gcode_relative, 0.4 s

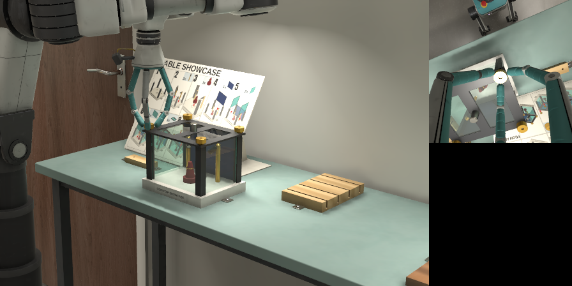R 394 -51 172, 0 1 -100, 78 62 0, 27, tips 0 -19 199, 18 10 199, -18 10 199. Base. Camera -795 -1332 637, 72 64 -28, 67 -74 1

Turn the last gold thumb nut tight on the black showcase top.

G91 G1 X-0.2 Y-0.3 Z0.0 A0.0 B0.1 C-8.2 S5.4
M100 (thumb) 0.0 7.8 -3.3
M100 (index) -12.8 -7.0 -4.9
M100 (middle) 12.1 -7.2 -5.0
